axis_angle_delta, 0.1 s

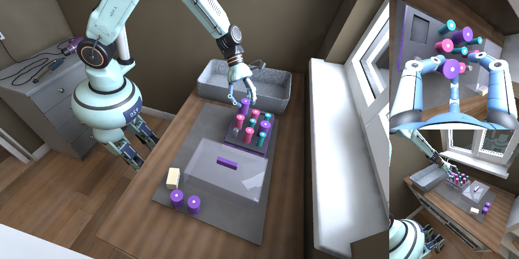R 587 66 165, 49 -41 -77, -31 -91 29, 47, tips 0 -29 147, 33 19 147, -24 15 146. Base. Camera 613 -547 638, -26 62 -74, 93 37 -1

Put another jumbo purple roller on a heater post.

position: 0.0 0.0 -1.6; gripper: 3.3; thumb: 0.0 0.6 -0.2; index: 0.0 0.0 0.0; middle: 0.6 -0.8 -0.3
